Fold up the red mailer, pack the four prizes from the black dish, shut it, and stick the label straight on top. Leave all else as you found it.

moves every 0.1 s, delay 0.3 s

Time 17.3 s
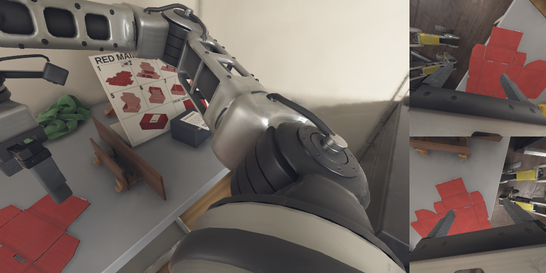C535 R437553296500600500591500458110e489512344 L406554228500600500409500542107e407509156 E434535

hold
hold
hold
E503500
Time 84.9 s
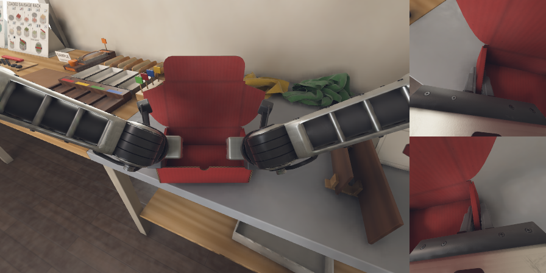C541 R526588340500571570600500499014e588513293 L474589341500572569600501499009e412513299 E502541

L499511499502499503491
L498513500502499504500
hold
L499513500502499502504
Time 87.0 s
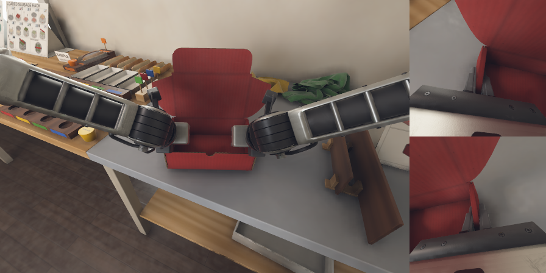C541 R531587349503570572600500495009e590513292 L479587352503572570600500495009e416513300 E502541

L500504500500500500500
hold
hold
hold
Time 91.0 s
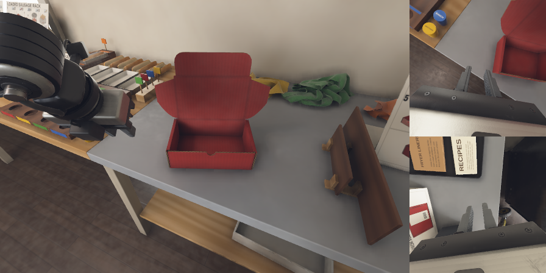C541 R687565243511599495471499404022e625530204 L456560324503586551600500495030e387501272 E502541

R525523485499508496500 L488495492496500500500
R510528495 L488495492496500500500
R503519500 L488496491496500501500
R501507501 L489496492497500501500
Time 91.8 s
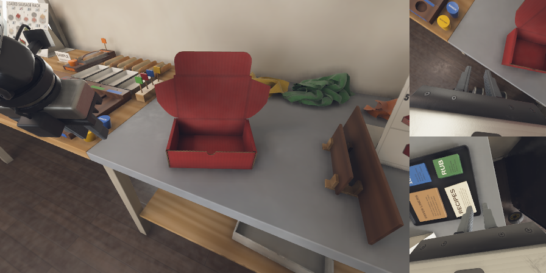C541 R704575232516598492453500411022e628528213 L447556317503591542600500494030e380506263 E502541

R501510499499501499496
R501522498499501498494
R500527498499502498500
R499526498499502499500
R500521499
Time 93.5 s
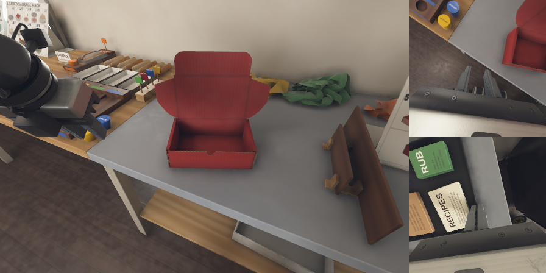C541 R704592231519598489451500413002e627531211 L446556317503591542600500494030e380506263 E502541

R496500492
R491500484e494501477
R489500479e492502474 Le502496499
R489500481
R484500486
R478500491
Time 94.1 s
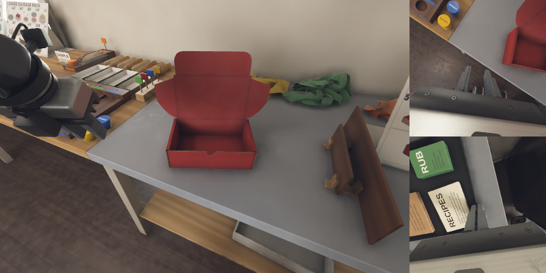C541 R702592227519598489451500413002e625530203 L446556317503591542600500494030e380505262 E502541

R474500498
R471500504
R470500507e489498481
R470500507e490501483
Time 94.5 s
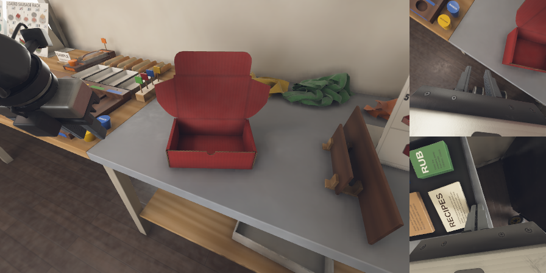C541 R694592222519598489451500413002e620529193 L446556317503591542600500494030e380504262 E502541

R470500506
R470500506
R470500506
R471500507
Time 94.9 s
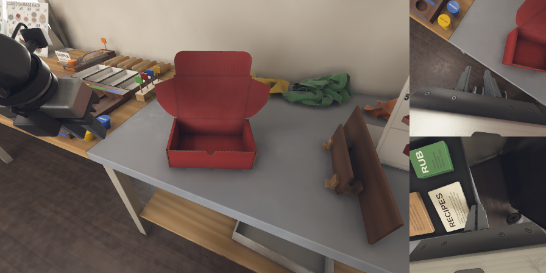C541 R681593225519598489451500413002e615529185 L446556317503591542600500494030e380505262 E502541

R474500506
R477500505e493501492
R480500504500500501500
R483500504500500501510
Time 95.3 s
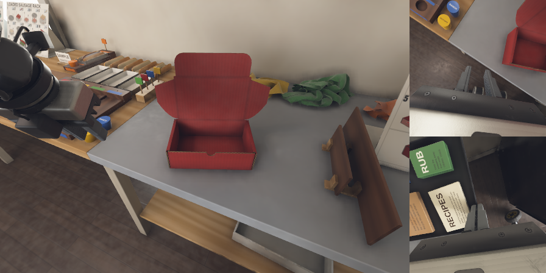C541 R669593228519598489451500413002e611527180 L446557317503591542600500494030e380505262 E502541

R490500503
R496500501
hold
hold
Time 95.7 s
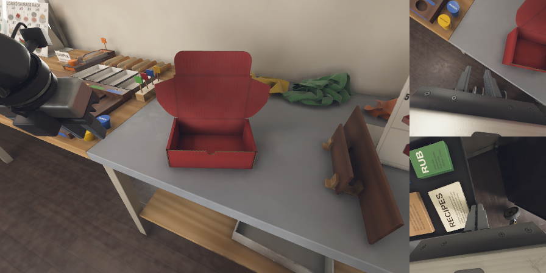C541 R661592229519598489451500413005e609526178 L446556317503591542600500495030e380504262 E502541

hold
R500483501
R503468504500500500523
R511470516501500502500e512498514
R520481530503500505540e523503528
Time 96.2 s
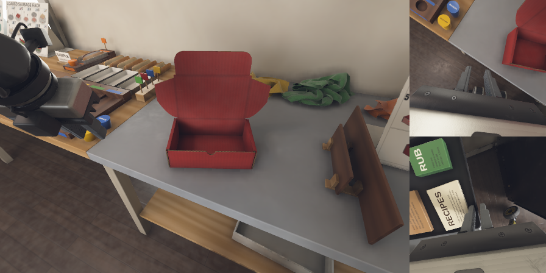C541 R660591230518598489451500413012e609525178 L446556317503591542600500494030e380504262 E502541

R526490539503499506524e528504538
R527495541503499506530e528504544
R528496543503500506500e524506546
R528497542503500506525
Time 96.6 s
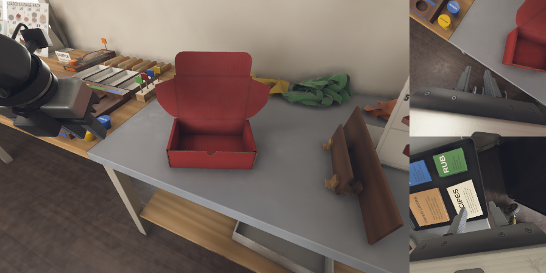C541 R666580238513599492451500413059e617525188 L446556317503591542600500494030e380505262 E502541

R529496543504500505500
R527497539503500505500
R516498524502500503500
R506500509
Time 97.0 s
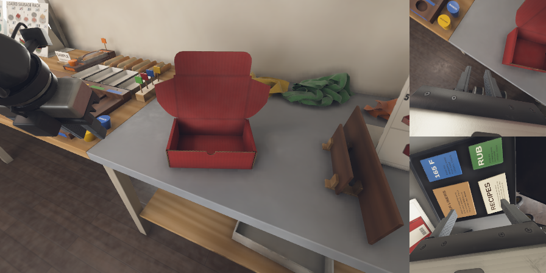C541 R678579256504600497452499413109e627528210 L446556317503591542600500494030e380505262 E502541

hold
hold
R500500499
hold
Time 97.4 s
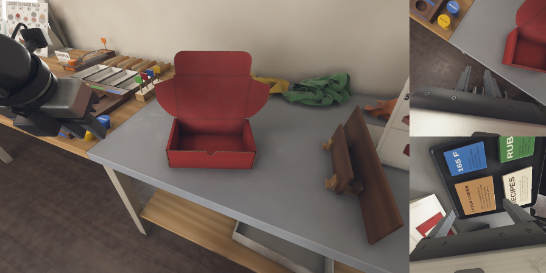C541 R684578265500600500451500413109e629529220 L446556317503591542600500494030e380505262 E502541

R500501499
R501509500
R502518500500501500500
R503523499
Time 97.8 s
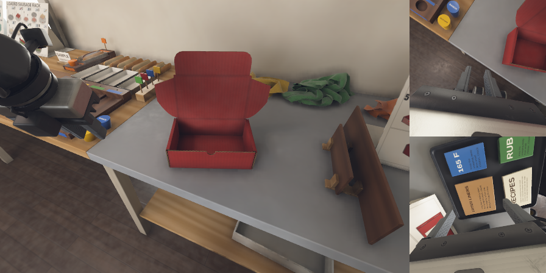C541 R684578265500600500451500413109e629529219 L446556317503591542600500494030e380505262 E502541

R502522499
R501518499
R501513500
R500511500
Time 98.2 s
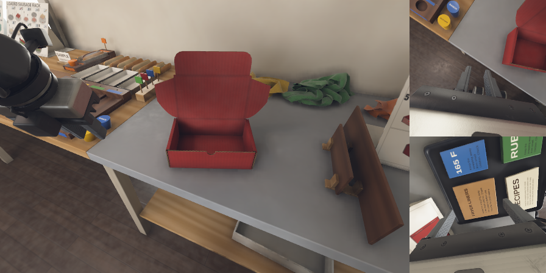C541 R685585264500600500451500413109e629529219 L446556317503591542600500494030e380505262 E502541

R500511500500501500484
R500507500
R500503500500500500500
hold
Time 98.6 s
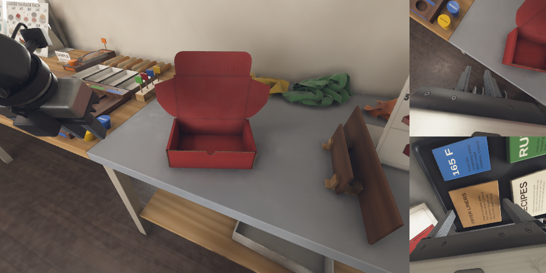C541 R685591264500600500451500413107e629529220 L446556317503591542600500494030e380504262 E502541

R500500500500500500494
R500484500
R500465500
R500454500
R498454501500499500500
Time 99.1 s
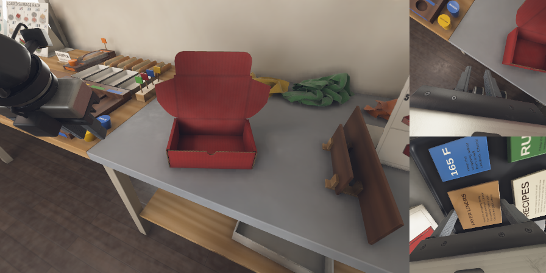C541 R685591264500600499450500413097e629529220 L446556317503591542600500494030e380505262 E502541

R490457505500497500500
R479462510500494500500
R461476518499488500500e499502489
R445491526499483500500e498503486
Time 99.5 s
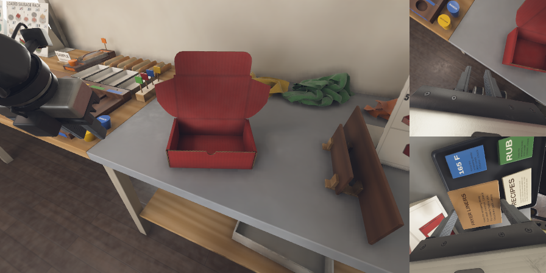C541 R684573265500600500451500413097e629528220 L446556317503591542600500495030e380504262 E502541

R438499529500482501500e499503490
R436500529500482501500
R436500530500481501500
R436500530500481501500
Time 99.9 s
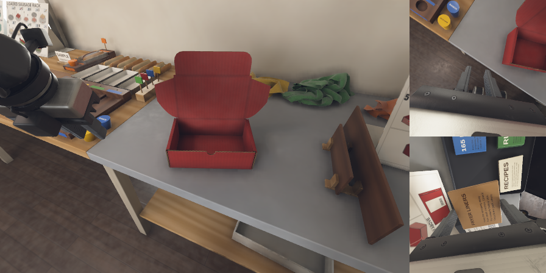C541 R666564274501600499469500405097e628529215 L446556317503591542600500495030e380504262 E502541

R436501530500481501500
R436501530500481501500
R436500531500481501500
R437500530500481501500
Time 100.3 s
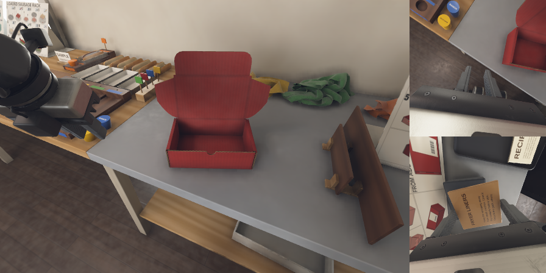C541 R640564286502600500495500400097e629529219 L446556317503591542600500495030e380504262 E502541

R437501530500481501500
R437500530500481501500
R437500530500481501500e490500552 Le500500500
R437500529500481501500
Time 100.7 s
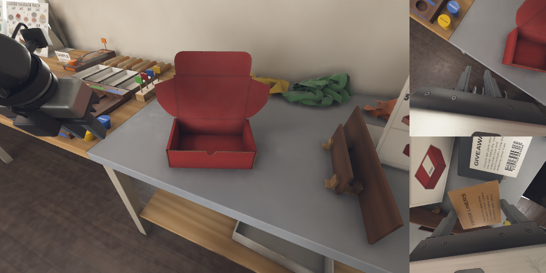C541 R613564299501600500523500403097e629530235 L446556317503591542600500495030e380504262 E502541

R437500529500481500500
R437501529500481500500
R437502528501480501500e469496552 Le500500500
R437503527501479501500e466489547
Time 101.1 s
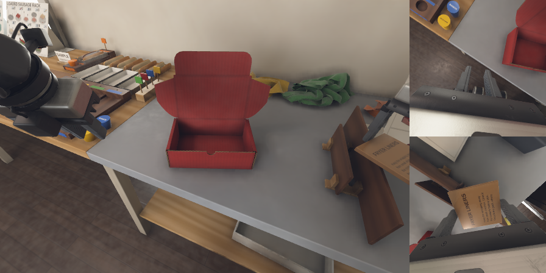C541 R589564311501600500546499411097e626530252 L446556317503591542600500495030e380504262 E502541

R436505526501478500500
R436507525500477500500
R436508524500476500500
R436508524501475501500
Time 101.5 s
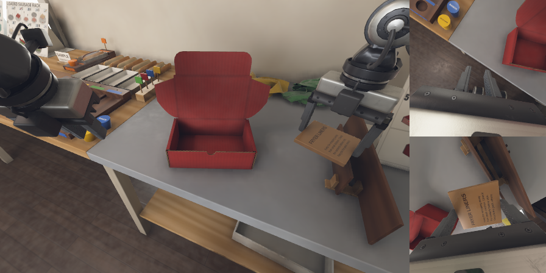C541 R559565325501600500573499432097e608527281 L446556317503591542600500495030e380504262 E502541

R435508524501475501500
R436508524500475500500
R437507524501476500500
R442506522501478501500
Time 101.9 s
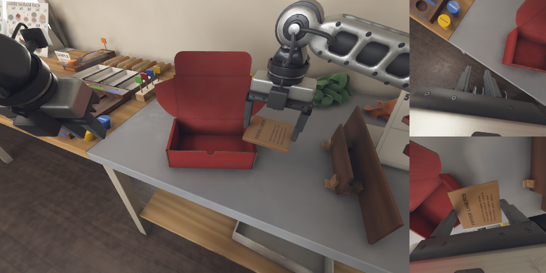C541 R531569335500600500593500462097e586528296 L446556317503591542600500495030e380504262 E502541

R464504514501486501500
R487502506
hold
R502500501500500500500
